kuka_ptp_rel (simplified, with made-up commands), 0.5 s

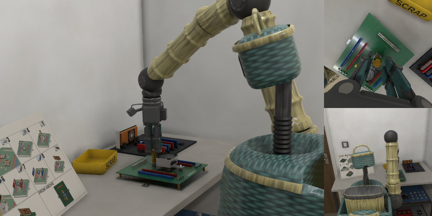R joints 165 -1 -10 113 5 -53 141, 631 -299 102, -1 1 -100, 44 -90 -1, 31. Torso joints 404. Base. Camera -400 1155 642, 55 -81 -22, -83 -56 -3

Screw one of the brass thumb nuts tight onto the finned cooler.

PTP_REL {A1 -0.49, A2 -2.80, A3 -2.16, A4 0.06, A5 3.99, A6 -0.12, A7 6.73}
GRIP(19.9)
